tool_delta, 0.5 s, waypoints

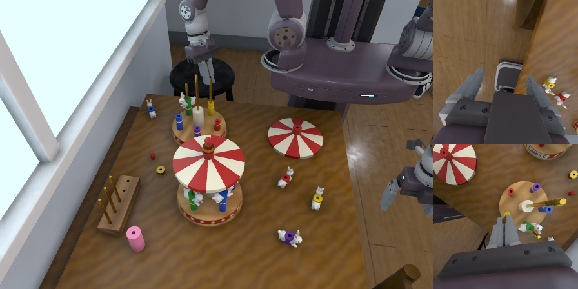R -27 652 905, 20 94 -27, -81 0 -59, 7. L 469 702 447, 0 100 0, -99 0 16, 94. Base. Camera 829, 0 73 68, 100 0 0

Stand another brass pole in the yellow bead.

R496500512500500500493 L500500500 B500500500
